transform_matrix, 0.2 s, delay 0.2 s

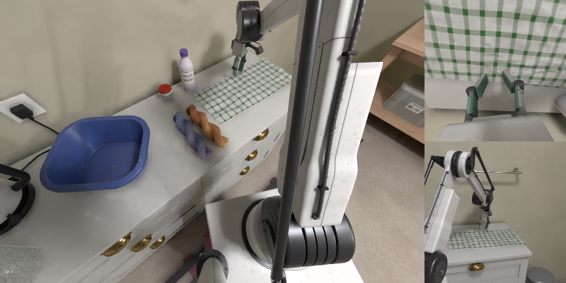R 737 -96 861, 0 0 -100, -64 77 0, 36. Camera 47 186 1386, 51 -11 -86, -21 -98 0
matrix: -0.769 -0.640 -0.003 0.737 -0.640 0.769 0.004 -0.096 0.000 0.005 -1.000 0.861; gripper: 0.036

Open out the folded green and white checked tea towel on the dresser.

matrix: -0.892 -0.452 -0.001 0.761 -0.452 0.892 0.004 -0.118 -0.001 0.004 -1.000 0.842
